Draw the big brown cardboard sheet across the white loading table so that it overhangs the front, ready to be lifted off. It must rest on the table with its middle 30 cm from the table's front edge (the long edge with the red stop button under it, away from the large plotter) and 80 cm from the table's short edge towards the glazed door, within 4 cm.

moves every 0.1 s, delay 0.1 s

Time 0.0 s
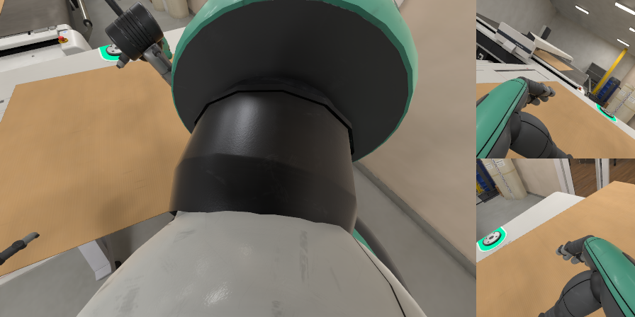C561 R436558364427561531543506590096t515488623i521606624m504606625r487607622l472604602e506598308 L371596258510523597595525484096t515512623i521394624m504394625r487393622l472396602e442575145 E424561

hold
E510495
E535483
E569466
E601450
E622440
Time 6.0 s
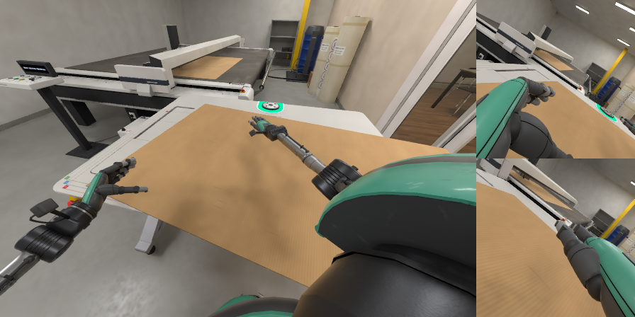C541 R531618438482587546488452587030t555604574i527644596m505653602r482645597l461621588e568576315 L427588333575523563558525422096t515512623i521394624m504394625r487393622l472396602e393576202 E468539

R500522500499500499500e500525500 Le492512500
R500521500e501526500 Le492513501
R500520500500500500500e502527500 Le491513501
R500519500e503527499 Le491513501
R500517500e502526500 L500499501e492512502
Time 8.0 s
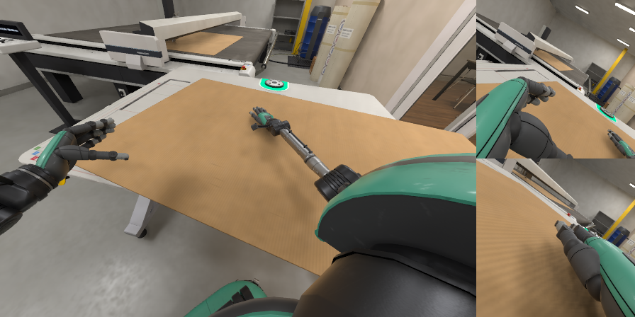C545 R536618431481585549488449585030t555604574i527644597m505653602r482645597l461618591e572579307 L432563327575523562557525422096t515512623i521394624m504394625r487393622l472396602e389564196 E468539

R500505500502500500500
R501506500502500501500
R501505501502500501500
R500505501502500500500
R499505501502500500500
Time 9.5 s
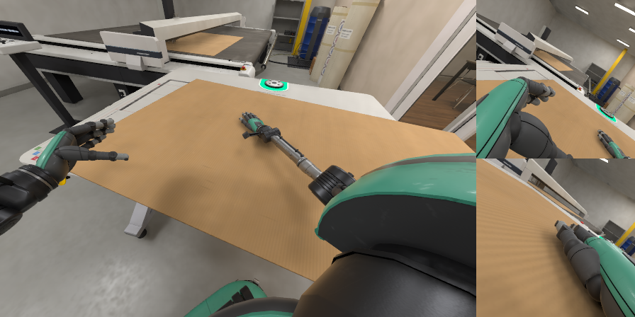C545 R522624428477585548479448582030t555604574i527644597m505653602r482645597l461621588e569581308 L432563327575523562557525422096t515512623i521394624m504394625r487393622l472396602e389564197 E468539

R463511491504495502500
R463512491504495502500
R462511491505495503500
R463511491505495503500
R463512490505495503500l500502497
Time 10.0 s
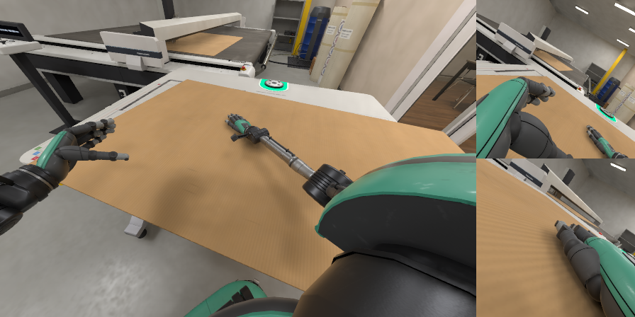C545 R504624423471585544469448580030t555604574i527644597m505653602r482645597l460621587e565581309 L432563327575523562557525422096t515512623i521394624m504394625r487393622l472396602e389564197 E468539

R463512490505495503500
R462512490505495503500l500502496
R463512490505496503500l500502496
R463512490505496504500l500502496
R463512490505495504500l500502496
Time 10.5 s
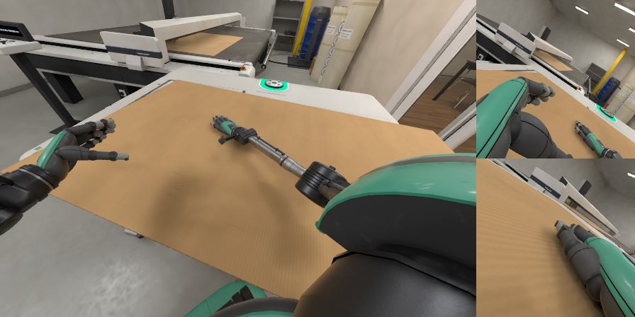C545 R487624417467586539459449576030t555604574i527644597m505653602r482645597l460622587e560580311 L432563327575523562557525422096t515512623i521394624m504394625r487393622l472396602e388564197 E468539

R463513490505495504500l499501495
R463513490505495504500l500500499
R463512489505495504500l500501499
R464512489505496505500l500499502
R467513490505496505500l500499501
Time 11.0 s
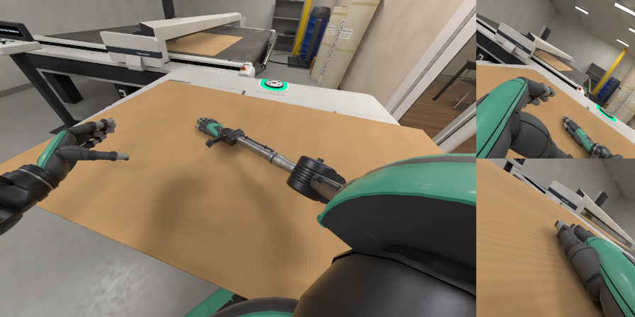C545 R470624411462585535450449570030t555604574i527644597m505653602r482645597l460624584e554578314 L432563327575523562557525422096t515512623i521394624m504394625r487393622l472396602e388564197 E468539

R473513492504497504500
R479513494504498504500
R486513497
R492513499
hold
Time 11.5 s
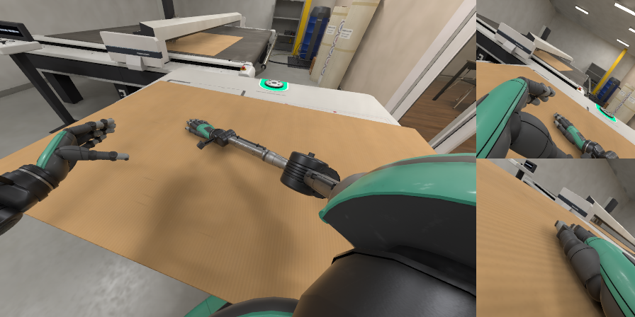C545 R461624407460586533446449567030t555604574i527644597m505653602r482645597l460622585e549575316 L432563327575523562557525422096t515512623i521394624m504394625r487393622l472396602e388564197 E468539

hold
Rl500500501
R495512501
R496512498l500500501
R496512495l500501499
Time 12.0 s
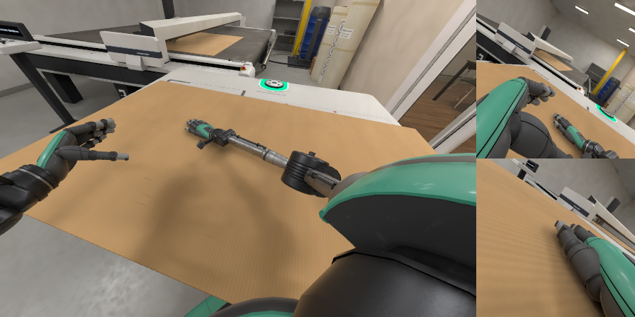C545 R461624406460586532445450567030t555604574i527644597m505653602r482645597l460623585e549575316 L432563327575523562557525422096t515512623i521394624m504394625r487393622l472396602e388564197 E468539

R497512494
R498512493l500502497
hold
hold
R499503500504502505500l499501498 L500500501
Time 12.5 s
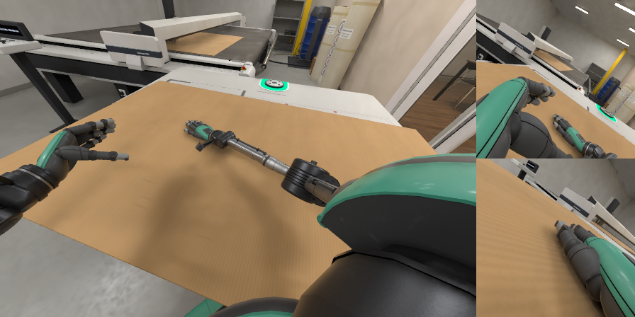C545 R460624404460586532446450567030t555604574i527644597m505653602r482645597l460623585e550579313 L432563327575523562557525422096t515512623i521394624m504394625r487393622l472396602e389564197 E468539

R500493498503501504500l499501498
R502473495502501502500l500500499
R507453489499501499500
R512447480497501497500
R517452473495500496500l499503496
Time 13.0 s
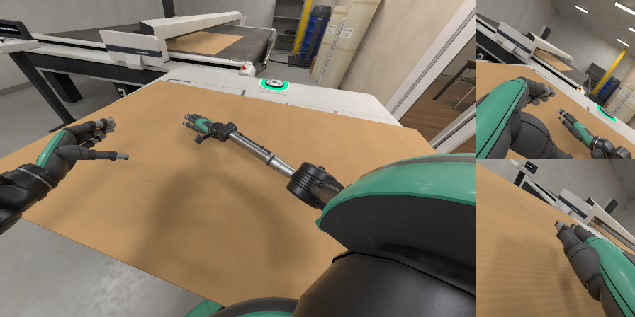C545 R463611400461587531446451568030t555604574i527644597m505653602r482645597l461621587e555581310 L432563327575523562557525422096t515512623i521394624m504394625r487393622l472396602e389564196 E468539

R521462465494499495500l499503496
R523471461494499495500
R519484467495499496500l500501498
R512493478496499497500
R506499489
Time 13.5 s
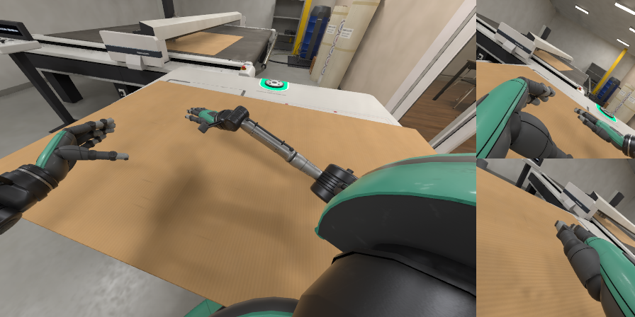C545 R472595384467591524443460572030t555604574i527644597m505653602r482645597l460622587e570580308 L432563327575523562557525422096t515512623i521394624m504394625r487393622l472396602e389564196 E468539

Rl499503496
R500501499l499503496
hold
hold
hold
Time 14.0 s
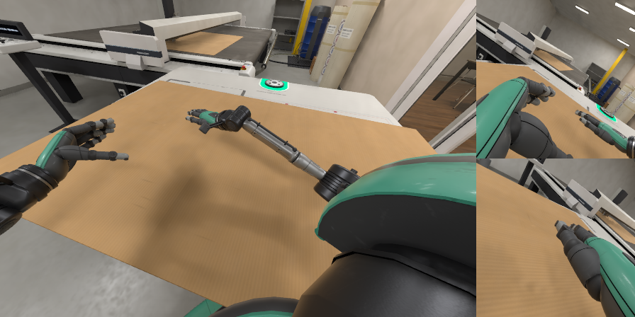C545 R473595381468592522442462572030t555604574i527644597m505653602r482645597l460623586e572579307 L432563327575523562557525422096t515512623i521394624m504394625r487393622l472396602e389564196 E468539

hold
hold
hold
hold
